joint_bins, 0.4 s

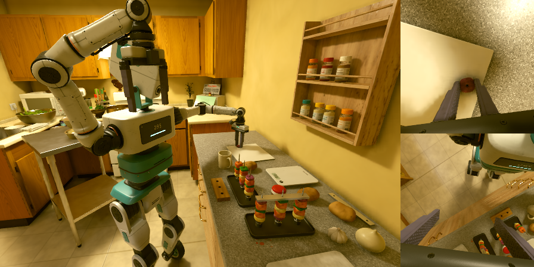R joints 169 23 -128 74 -26 115 -139, 323 -185 1383, 0 0 -100, 0 100 0, 128. L joints 113 95 -114 83 -92 88 -122, 333 632 935, 0 0 -100, -94 35 0, 34. Torso joints 390. Base. Camera 779 -590 1487, -51 79 -33, 84 54 -2

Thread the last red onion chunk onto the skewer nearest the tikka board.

128 128 128 128 128 128 128 255 131 129 136 128 126 138 128 58 128 128 128 128
